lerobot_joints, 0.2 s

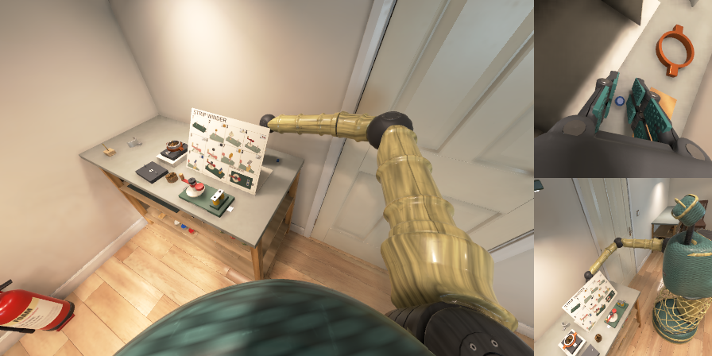R joints 94 33 71 78 117 43 -34, 933 -55 31, 22 53 -82, 92 -39 0, 25. Torso joints 584. Base. Camera 130 -17 635, 69 -14 -71, -20 -98 0
{"j1.pos": 93.8, "j2.pos": 32.7, "j3.pos": 70.7, "j4.pos": 78.4, "j5.pos": 116.6, "j6.pos": 42.6, "j7.pos": -33.9, "grip.pos": 23, "t1.pos": 584.2, "forward.pos": 0.0, "left.pos": 0.0, "turn_left.pos": 0.0}

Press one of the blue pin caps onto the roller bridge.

{"j1.pos": 93.9, "j2.pos": 32.8, "j3.pos": 70.5, "j4.pos": 78.7, "j5.pos": 116.3, "j6.pos": 42.4, "j7.pos": -33.7, "grip.pos": 23, "t1.pos": 584.2, "forward.pos": -0.1, "left.pos": 0.0, "turn_left.pos": 0.0}
